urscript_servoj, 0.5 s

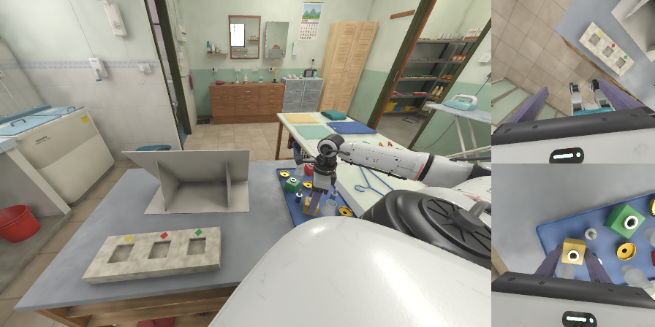R joints 101 123 -109 113 -99 83 -26, 195 -575 41, 0 0 -100, 30 -95 0, 58. L joints 141 23 -111 83 -45 98 -126, 426 112 391, 0 0 -100, 0 -100 0, 128. Torso joints 368. Base. Head -52 34. Camera 125 -69 535, 51 -65 -57, -78 -62 0
servoj([1.7708, 2.1391, -1.9078, 1.9649, -1.7341, 1.4573, -0.4556]) # right
rq_move(140) # right
servoj([2.4532, 0.3962, -1.9408, 1.4434, -0.7849, 1.7088, -2.1930]) # left
rq_move(0) # left
set_torso([0.368])
set_base([0.000, 0.000, 0.0000])
set_head([-0.9009, 0.6007])

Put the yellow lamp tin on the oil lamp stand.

servoj([1.7676, 2.1392, -1.9052, 1.9656, -1.7333, 1.4549, -0.4553]) # right
rq_move(171) # right
servoj([2.4537, 0.3955, -1.9405, 1.4421, -0.7845, 1.7097, -2.1934]) # left
set_base([0.000, 0.000, 0.0002])
set_head([-0.8994, 0.6008])
